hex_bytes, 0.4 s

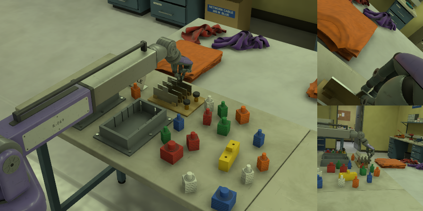R 60 1036 1676, 0 100 0, 62 0 79, 0, tips 15 42 121, 23 57 121, 6 56 123, -8 29 71, -17 30 62. Base. Camera 1115, -2 58 82, 100 3 0

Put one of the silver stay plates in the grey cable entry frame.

7FD7FE63E800800800FFF8008008008008008008008008008027FB7D67FC7FE7EE800800800
